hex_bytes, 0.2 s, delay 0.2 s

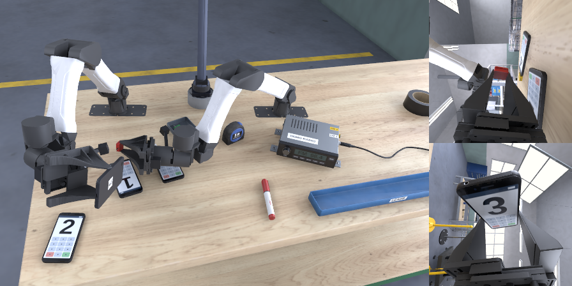R -204 572 506, 80 -13 -58, 12 -92 37, 67. L -226 693 752, -100 -7 -5, -6 97 -24, 25. Camera 765, 4 66 75, 100 -6 0

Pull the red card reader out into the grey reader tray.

7FD8048007FC7FB7F83D4800800800800800800CDA
